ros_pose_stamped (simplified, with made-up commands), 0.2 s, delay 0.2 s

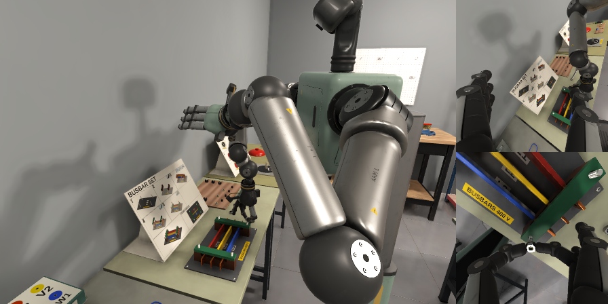R 288 -212 921, 0 0 -100, 42 -91 0, 11, tips 0 -17 129, 23 78 145, 0 12 131, -23 77 145. L 433 47 1381, 37 -85 -37, -88 -21 -42, 126, tips 0 76 145, 23 -74 147, 0 -74 147, -23 -74 147. Base. Camera 395 782 1548, -2 -95 -31, -100 2 1
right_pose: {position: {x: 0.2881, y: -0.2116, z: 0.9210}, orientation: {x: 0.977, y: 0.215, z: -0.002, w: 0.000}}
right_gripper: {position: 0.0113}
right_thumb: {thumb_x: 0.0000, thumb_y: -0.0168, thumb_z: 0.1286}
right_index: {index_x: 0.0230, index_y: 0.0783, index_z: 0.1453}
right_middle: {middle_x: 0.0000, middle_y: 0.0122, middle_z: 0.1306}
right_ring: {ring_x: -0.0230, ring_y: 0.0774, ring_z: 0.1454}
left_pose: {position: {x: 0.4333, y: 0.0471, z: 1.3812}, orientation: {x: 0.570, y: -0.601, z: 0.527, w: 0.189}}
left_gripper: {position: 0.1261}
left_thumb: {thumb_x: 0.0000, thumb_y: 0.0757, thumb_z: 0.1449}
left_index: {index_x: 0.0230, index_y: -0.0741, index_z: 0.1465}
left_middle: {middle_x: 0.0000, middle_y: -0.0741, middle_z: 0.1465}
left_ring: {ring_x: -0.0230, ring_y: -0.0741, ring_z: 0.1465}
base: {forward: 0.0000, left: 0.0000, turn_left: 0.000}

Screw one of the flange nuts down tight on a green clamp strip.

right_pose: {position: {x: 0.2888, y: -0.2108, z: 0.9123}, orientation: {x: 0.977, y: 0.214, z: -0.002, w: 0.002}}
right_gripper: {position: 0.0000}
right_thumb: {thumb_x: 0.0000, thumb_y: -0.0119, thumb_z: 0.1263}
right_index: {index_x: 0.0230, index_y: 0.0780, index_z: 0.1454}
right_middle: {middle_x: 0.0000, middle_y: 0.0044, middle_z: 0.1270}
right_ring: {ring_x: -0.0230, ring_y: 0.0773, ring_z: 0.1455}
left_pose: {position: {x: 0.4336, y: 0.0474, z: 1.3811}, orientation: {x: 0.570, y: -0.601, z: 0.528, w: 0.189}}
